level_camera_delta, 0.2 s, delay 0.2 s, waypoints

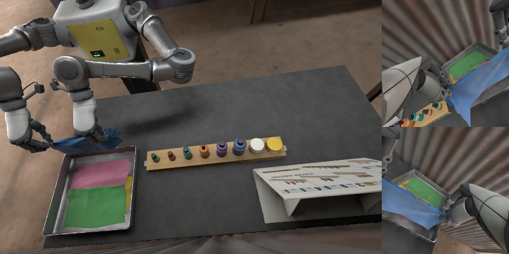R -578 540 274, 0 100 -2, 7 -2 -100, 0, tips 17 41 134, 25 55 135, 7 58 136, -11 51 132. L -388 540 289, 0 100 -1, -7 1 100, 0, tips 16 -34 134, 24 -49 134, 8 -52 136, -11 -51 132. Base. Camera 759, -11 86 49, 99 12 0

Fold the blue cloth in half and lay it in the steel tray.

R500505470500500500500t502519493i498491497m499493497r500500500 L500510470499500500500t502482495i497506497m499505497r500499500 B500500500
